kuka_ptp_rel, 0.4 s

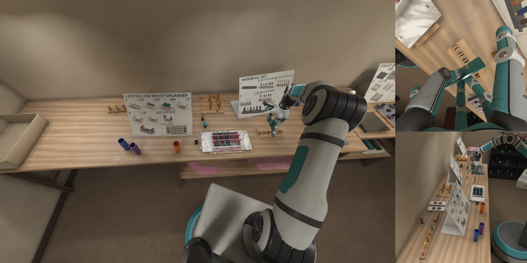R joints 3 51 75 0 53 63, 711 -33 935, 0 0 -100, 42 -91 1, 3, tips 0 -8 146, 96 -31 142, 6 7 147, -6 8 147, -100 -33 140. Torso joints 742. Base. Camera 10 212 1676, 52 20 -83, 36 -93 0

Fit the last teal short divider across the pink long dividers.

PTP_REL {A1 -8.09, A2 -9.78, A3 15.34, A4 -0.02, A5 -5.51, A6 8.12}
GRIP(0.0)
